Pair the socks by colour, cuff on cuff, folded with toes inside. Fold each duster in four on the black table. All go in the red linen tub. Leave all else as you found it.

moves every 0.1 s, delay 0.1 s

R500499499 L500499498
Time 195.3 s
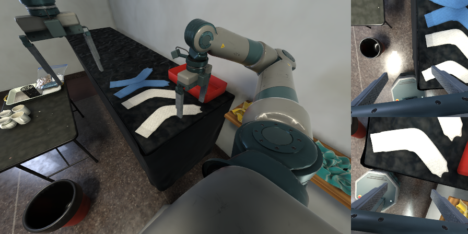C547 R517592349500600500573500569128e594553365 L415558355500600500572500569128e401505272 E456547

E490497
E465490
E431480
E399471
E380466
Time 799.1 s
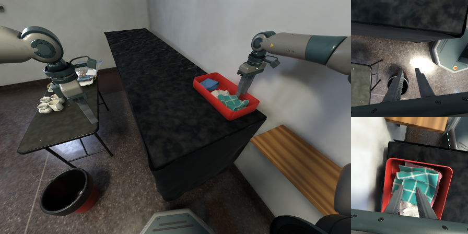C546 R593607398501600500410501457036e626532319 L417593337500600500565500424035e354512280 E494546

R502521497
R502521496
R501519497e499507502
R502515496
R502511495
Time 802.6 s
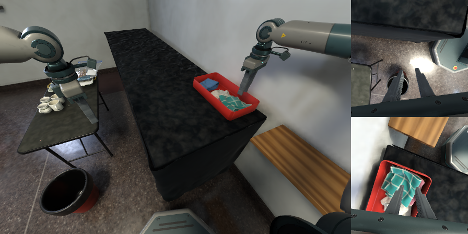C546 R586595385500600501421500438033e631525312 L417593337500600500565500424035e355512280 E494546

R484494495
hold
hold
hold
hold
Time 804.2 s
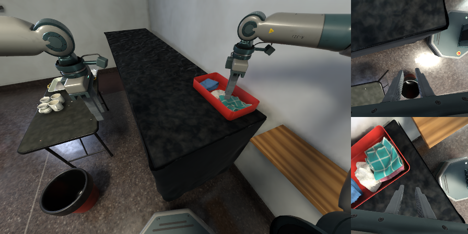C546 R560589370500600500469501405033e626520315 L426589338500600500533500406035e360511286 E494546

R469492474500475501500e488493507 L516492501500519500500
R469492474499476500500e486492508 L517492501500519500500
R469492474499476500500e484492509 L517493501500519500500
R468493474499476500500e484493509 L516493501500518499500
R469493474500475500500 L516493501500518499500
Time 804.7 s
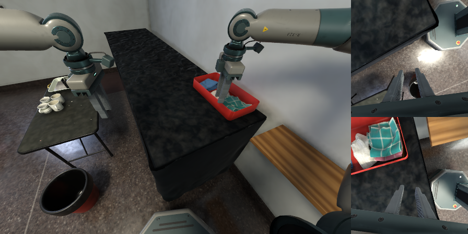C546 R547586359500600500505500400033e621518318 L433586339500600500506500400035e364509290 E494546

R469493474500475500500 L517492501500518500500
R470493475500477500500 L516493501500518500500
R478495482499483501500 L512495501500513500500
hold
R495498495
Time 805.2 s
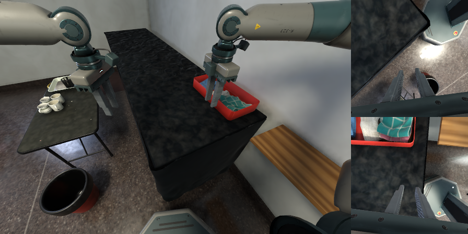C546 R536584351501600501533500406033e615515321 L439584339500600500484500401035e368508294 E494546

R499499498500499500500
R500499498
hold
R500499499 L500499499
hold
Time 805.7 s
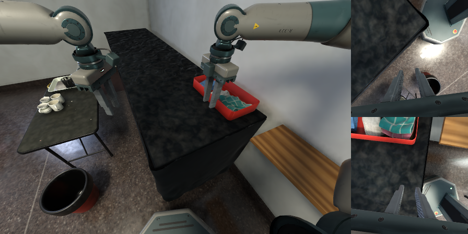C546 R534583349500600500539500408033e614515322 L440583340500600500480500402035e368508294 E494546

B500500499
B500499494
B499499487
B499498479
B499498472
B499497465
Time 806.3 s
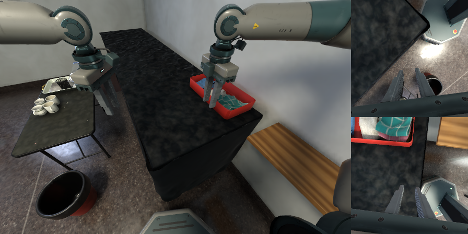C546 R534583349500600500539500408033e615515322 L440583340500600500480500402035e368508294 E494546

B498497458
B498496452
B497496446
B497495440
B497495434
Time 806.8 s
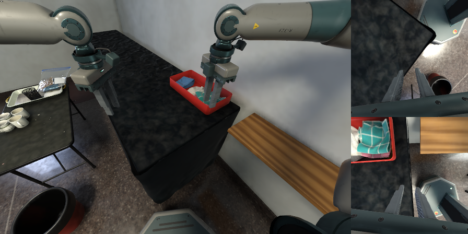C546 R534583349500600500539500408033e615515322 L440583340500600500480500402035e368508294 E494546

B497494430
B497494426
B497494422
B496494418
B496493416
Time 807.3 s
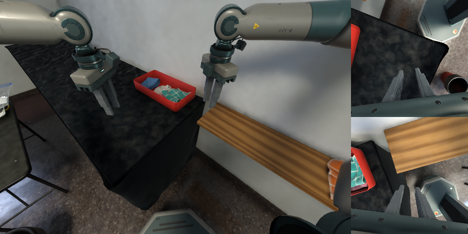C546 R534583349500600500539500408033e614515321 L440583339500600499480500402035e368508294 E494546

B496493414
B496493413
B496493412
B496493412
B496493412
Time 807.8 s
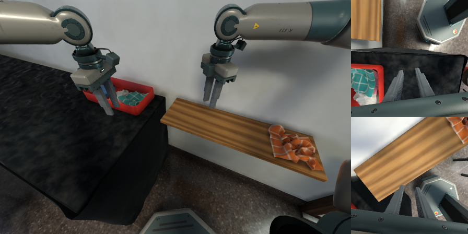C546 R534583349500600500539500408033e614515321 L440583339500600499480499402035e368508294 E494546

B496493413
B496493415
B496493417
B496493420
B496494424
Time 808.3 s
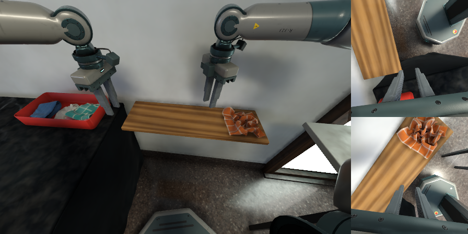C546 R534583349500600500539500408033e614515321 L440583339500600499480499402035e368508294 E494546

B497494428
B497495433
B497495438
B497496443
B498496449
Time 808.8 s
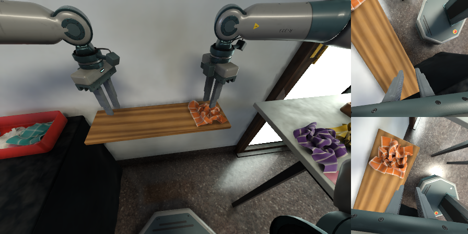C546 R534583349500600500539500408033e617515319 L440583339500600499480499402035e370508297 E494546

B498496455
B499497462
B499498469
B499498476
B499498483
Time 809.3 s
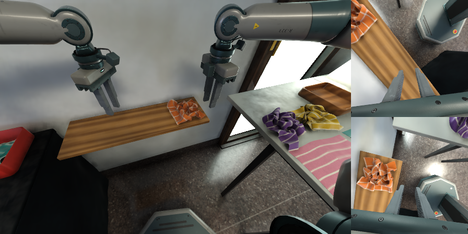C546 R534583349500600500539500408033e614515322 L440583340500600500480500402035e368508294 E494546

B499499490
hold
hold
hold
hold
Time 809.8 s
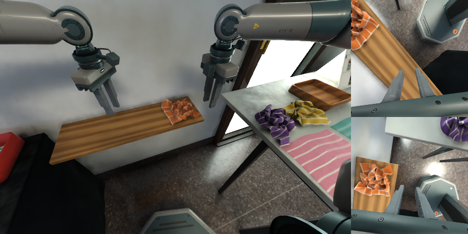C546 R534583349500600500539500408033e614515322 L440583340500600500480500402035e368508294 E494546

hold
R502499503500497500500 L517505505500501500500
R503498506500494500500 L533511511501503500500
R504498510500492500500 L547516516501504500500
R505499511500491500500 L552518519501505500500e543502538
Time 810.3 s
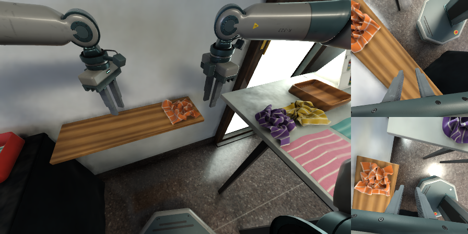C546 R535583350500600500542500409033e615515322 L445585342500600500479500402035e371508297 E494546

R504498511500490500500 L552519518501505500500e544504536
R504498511500490500500 L549519517501505500497e544505534
R503498511500490500500 L547519515501505499500e542509531
R504498511500490500500 L545519516501505499500e540510529
R504498511501491500500 L542519515501505499500
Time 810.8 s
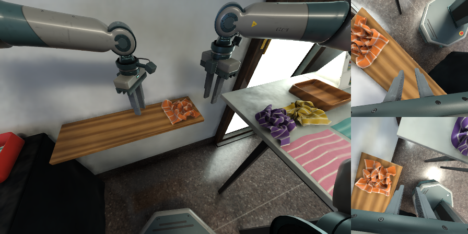C546 R536583355500600500553500415033e614516322 L464593348500600500472500404032e388509311 E494546

R504497511501491500500 L540519514501505499500
R504497511501491500500 L537519513501505499500
R503497511500490500500 L535520512501505500500
R503498511500490500500 L532520511501505500500
R503498512500490500500 L530520510502504500500e530514516
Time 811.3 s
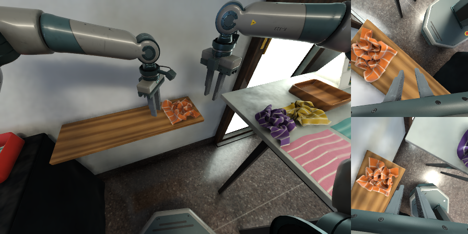C546 R538582359500600500564500423033e614518323 L479601354500600501466501406032e401514320 E494546

R504498512500490500500 L527520509502504499500e526513513
R504498511500490500500 L524520509502505499500e524513512
R504498511500490500500 L521519508501505499500
R503498511501490500500 L518519507501505499497
R503498511501491500500 L515520506501505500500
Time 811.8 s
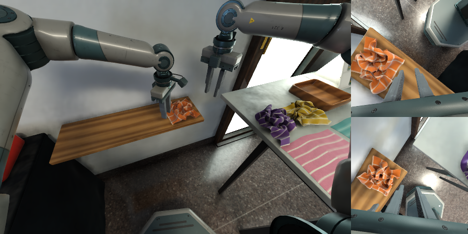C546 R539582364500600500573500432033e614519324 L489609358501600502460502408032e412519325 E494546

R503498511501491500500 L512520505501505500500
R503497511500491500500 L510521503
R503497511500490500500 L507521503
R503498511500490500500 L506521503
R503498511500491499500 L504522502
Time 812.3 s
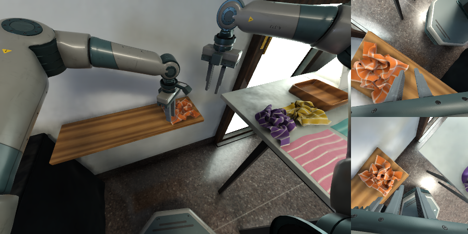C546 R541581369500600500581500441033e613521324 L494616360501600503456503410029e417525328 E494546

R502498508500493499500 L503521501e506512504
L503519501
L503517501
R499499499 L503515501
L502514500
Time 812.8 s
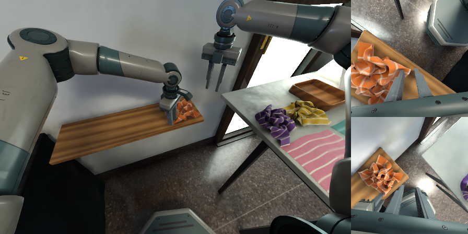C546 R542581372500600500586500448033e612521325 L496625361501600503456503410029e420529330 E494546

L501513500
L501511500
L502508500500500499497
L502504501
L502503500500500500495
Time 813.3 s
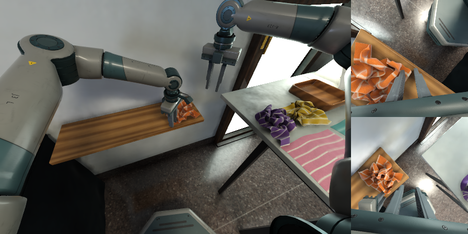C546 R542581372500600500586500448033e612521325 L497629361501600503456503410026e421533331 E494546

L501502501
L501502501500500500496
L501502502
L501502502500500500495
L501503503
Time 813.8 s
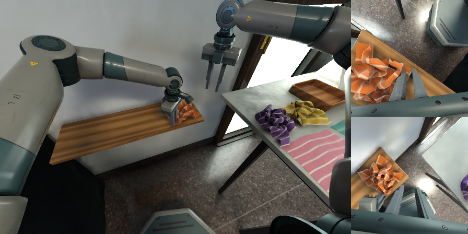C546 R542581372500600500586500448033e612521326 L497629362501600503456503410013e421533331 E494546

L501503503500500500496
L501503503
L501503503500500500494
L500503503500500500494
L500503502
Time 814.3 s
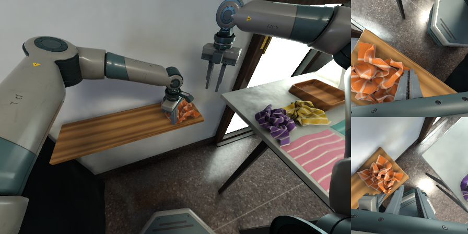C546 R542581372500600500586500448033e612521326 L498629364502600503456503410004e422534331 E494546

hold
L500503501
hold
hold
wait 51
R497500501500498500497 L498498498
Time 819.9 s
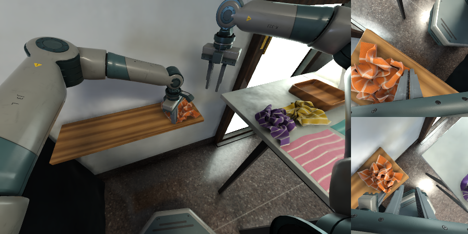C546 R542581372500600500586500448033e612521326 L498629365502600503456503410004e423534332 E494546

R495502503500495500500 L497493498500499501500
R492503505500492500500 L496488497
R491504505501491500500 L495485497
R491505505501491500500 L494485496500499500500
R492506504501491500500 L493488496500498499500e493492497
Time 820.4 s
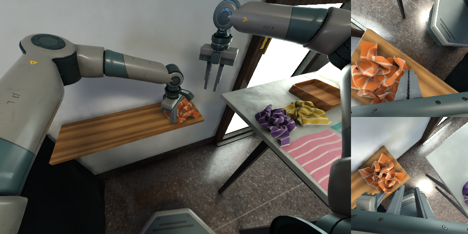C546 R540582373500600500589500455030e610522326 L497626364501600503457503410002e422532331 E494546

R493508504500491500500e492504506 L493491495500497498500
R493509504500491500500 L492494495499495496500
R494509504500491500500 L491495494499494495500
R494510504500491500500 L489496494498493494500
R495511504500491500500 L487497493498493494500
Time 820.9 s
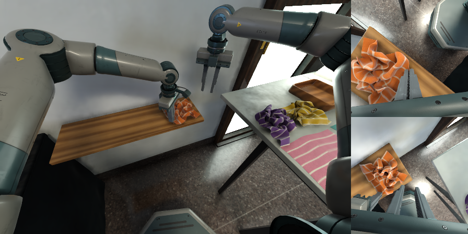C546 R537586375500600500594500465030e608523328 L495624363504600502461504408002e418530329 E494546

R495512503500492501500 L485497493498493494500
R496513503500493501500 L483497493499493494500
R496514503501493501500 L482497492499493494500
R496515503501493500500 L480498492499493494500
R496517503501493500500 L478498492498493494500
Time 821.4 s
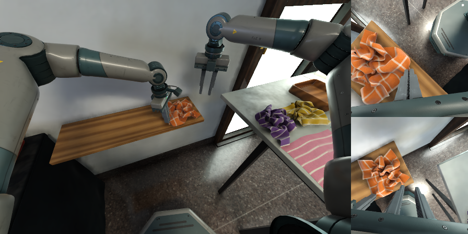C546 R536591377499600500597501477030e607527330 L489623360512599501471505404002e407531327 E494546

R496519502500493500500 L476499491498493493500
R496521502500493501500 L476499491498493494500
R497522502500493501500 L482499493e475502489
R497523502500493501500
R498524502501493501500 L496499498500499499500
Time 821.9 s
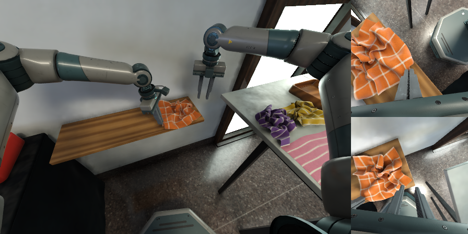C546 R535599378499600500599501486030e607531331 L481623357520598501480505402002e394532322 E494546

R498525502501493501500
R498527501500493501500e497514504 L499499499
R498527502500493501500
R498529501500493501500
R498528501501494501500
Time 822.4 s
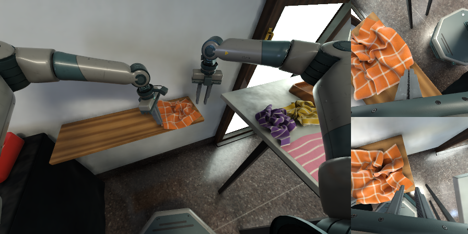C546 R534608379497600500600503494030e606536332 L480622357520598501480505402002e393532321 E494546

R499521500501495500500
hold
hold
hold
hold
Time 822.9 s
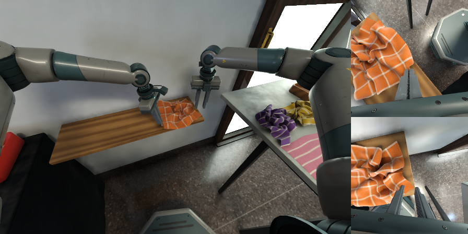C546 R533616380497600500600503501030e606540333 L480622357520598501480505402002e393532321 E494546

R501503497500507500500
R502507495500514500500
R503511493500520500500
R503512493500523500500
R503512493500524500500
R502512494500524500500
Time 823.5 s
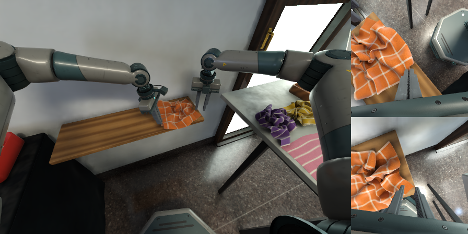C546 R534618379497600501599503487030e608542333 L480622357520598501480505402002e393532321 E494546

R502512495500524500500
R501513496500522500500e499504501
R501513497500516500500
R500513498
R499513499
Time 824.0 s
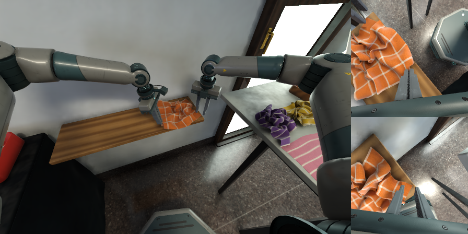C546 R535624377498600501589503455030e609544332 L480622357520598501480505402002e393532321 E494546

R499514499
R500512499
R500509499
R500505499
hold
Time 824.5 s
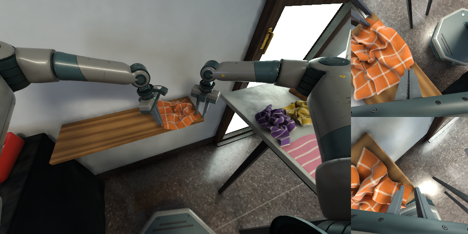C546 R535629377498600501588503452030e608546333 L480622357520598501480505402002e393532321 E494546

R500501499500500500495
hold
R500501499
R500501499
R500501499500500500496
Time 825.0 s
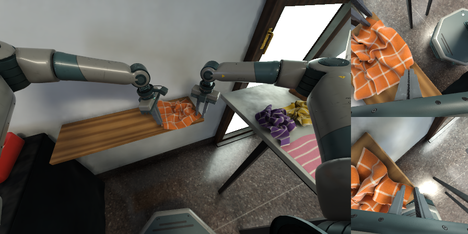C546 R535630377497600502588503452025e608546333 L480622357520598501480505402002e393532322 E494546

R499501500
R498501500500500500494
R497501500
R497501501500500500495
R496501501
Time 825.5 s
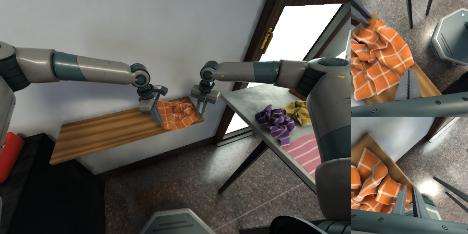C546 R534630378497600502588504452013e608547333 L480622357520598501480505402002e393532322 E494546

R496501501500500500495
R496501501
R496502501500500499497
R496502501
R497502501
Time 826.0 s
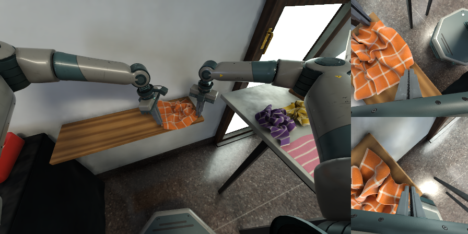C546 R533630378497600502588503452005e607547334 L480622357520598501480505402002e393532322 E494546

R497502500500500500500
R498502500
hold
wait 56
R500501499500500500504
R501500498500500500508
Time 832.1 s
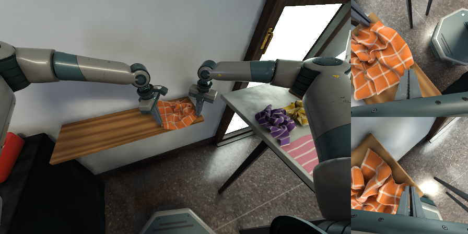C546 R532630379497600502587503452005e606547334 L480622357520598501480505402002e393532322 E494546

R501499498
R501497498500500500507
R500495498
R499492499500500499507
R497489501
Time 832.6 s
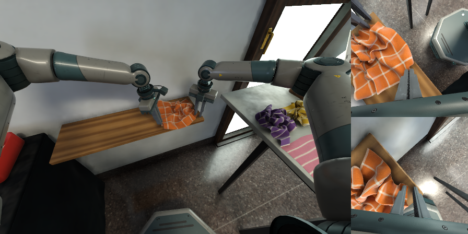C546 R533629378497600501587503452019e606546334 L480622357520598501480505402002e393532321 E494546

R495486502500500499506
R494483503
R493482503
R494486502
hold
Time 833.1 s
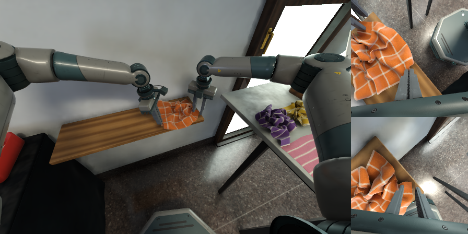C546 R531624379498600501587502451032e604544334 L480622357520598501480505402002e393532321 E494546

hold
hold
hold
R499497499500497500500 L494499498500499500500
R498496498500495499500 L489499497500499501500
R498494498500493499500 L484499497501498502500
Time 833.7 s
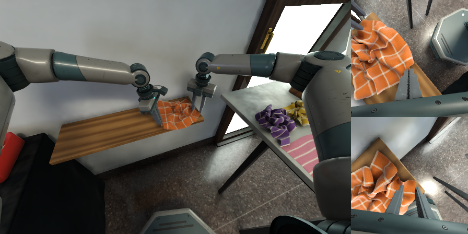C546 R530622380498600501588502453032e603543335 L479622357520598501481505402002e393532321 E494546

R498494498500492500500 L483499497
R498493498500492500500 L483499497501498502500
R498494498500492500500 L484499498500498502500
R497494498500492500500 L484499499500498502500
R497494498500492500500 L484499499500498502500
